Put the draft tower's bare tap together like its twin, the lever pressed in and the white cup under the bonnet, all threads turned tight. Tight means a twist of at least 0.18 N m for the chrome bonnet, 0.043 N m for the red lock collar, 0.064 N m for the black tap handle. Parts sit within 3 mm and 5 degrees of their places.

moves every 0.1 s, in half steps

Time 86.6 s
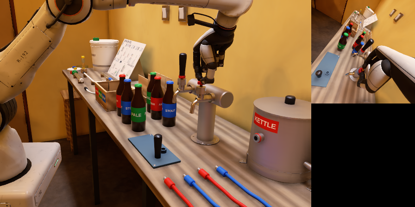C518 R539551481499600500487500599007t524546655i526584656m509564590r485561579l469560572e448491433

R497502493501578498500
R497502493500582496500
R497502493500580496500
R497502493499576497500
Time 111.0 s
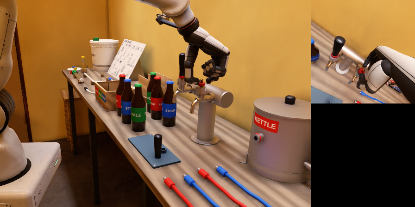C518 R539552479500600499588501548014t524542655i525591656m509562605r486557594l470555584e413472431

R500496500503448499500
R500496500503446499500
R499498502502442501500
R497498501502436501500
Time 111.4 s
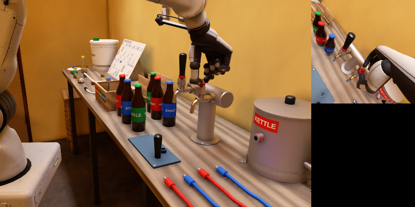C518 R539552480501600499559500580014t524542655i525591656m509562605r486557594l470555584e421474430

R497498501502428501500
R499498502503424502500
R499498502502422504500
R496500502501418503500t500501500i500499500
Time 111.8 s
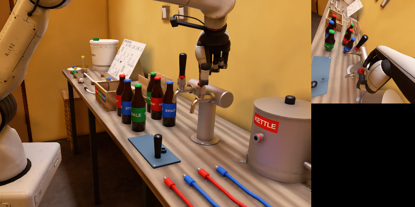C518 R539552481502600500505500600014t524542655i525591656m509562605r486557594l470555584e437482431

R494500501501422503500t500505500i500495500
R494498501501426503500
R496498500500448504500t500504500i500495500
R497500501500476504500t500498500i501495500
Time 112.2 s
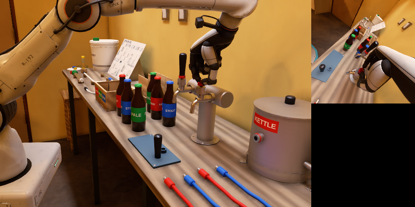C518 R538552481502600500461500592007t524545655i525586657m509562605r486557594l470555584e453495434

Ri501495500
Ri501495500
Rt500502499i500499499
Rt500505499i500498498m500500497r500501497l500501498
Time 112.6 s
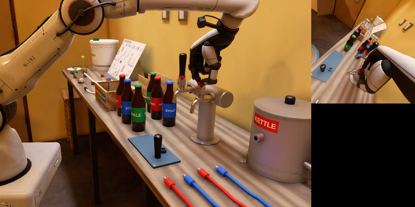C518 R538552481501600500460500592008t524544654i526583657m509562605r486557594l470555584e454496435

Ri500498498m500499495r500500496l501500496
R498498499500518500500t501505499i501496499m500500495r500500496l501501496
R499500497500546500500m500500495r500500496l501501496
R499500497500568500500i500496499m500500496r500501496l500501497
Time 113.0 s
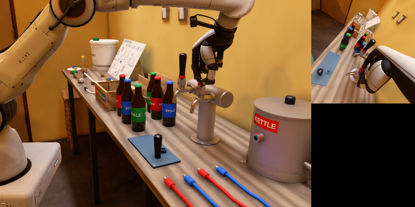C518 R538552481499600499481500598007t524544655i526583656m509562598r486557588l470557579e450492433

R500502496501580498500m500500496r500501497l500501497
R499502494502584497500
R499502494500582496500t500505498m500501498r499502498
R499502494499578497500
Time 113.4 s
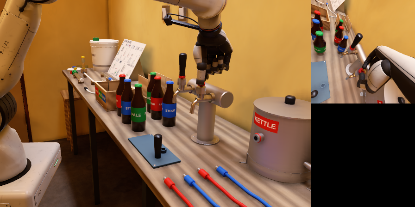C518 R539552480499600500542501591007t524544655i526583656m509562595r486559585l469558577e431479430

R499502494500572496500
R498502496500566496500
R498502496499560497500
R498502496499554497500
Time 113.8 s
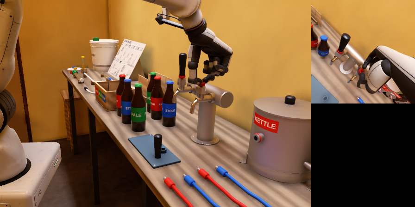C518 R539552480499600501579500561008t524544655i526583656m509563595r485559585l469558577e418473430

R498502496498552496500
R498504496497552498500
R497502498498550499500
R497502498498548499500
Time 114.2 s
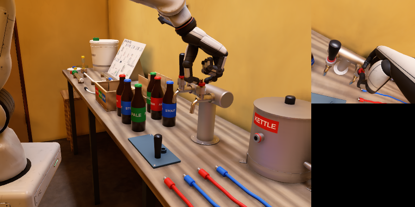C518 R539552479500600501596500526008t524544655i526583656m509563595r485559585l469558577e412472431

R497504498498552499500
R497504498498556499500
R495504497497558501500
R495504497497570501500
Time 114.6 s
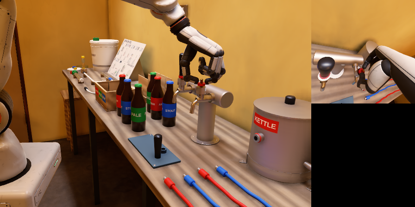C518 R538552479500600502598500483008t524544655i526583656m509563595r485559585l469558577e412472433

R495504497497582501500
R497502498497588501500
R497502498497588501500
R496504500496588502500
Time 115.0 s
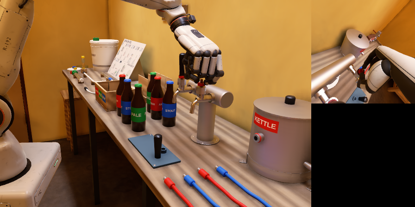C518 R537552479501600501567500426008t524544655i526582656m509563595r485559585l469558577e421476442

R496504500498584503500
R496502500499580502500
R496502500498574503500
R498502499498568503500
